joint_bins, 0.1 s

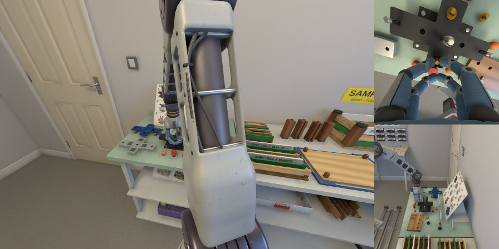R joints 37 21 117 -1 42 99, 686 -287 78, 0 -2 -100, -70 -71 1, 5, tips 18 -9 147, 18 12 147, -18 6 145, -18 -5 146. Torso joints 315. Base. Head -52 31. Camera 295 119 511, 52 -68 -51, -79 -61 0

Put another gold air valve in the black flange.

128 129 128 128 127 128 0 128 128 128 128 128 128 128 128 128 128 128 128 128 128 128 128 128 128
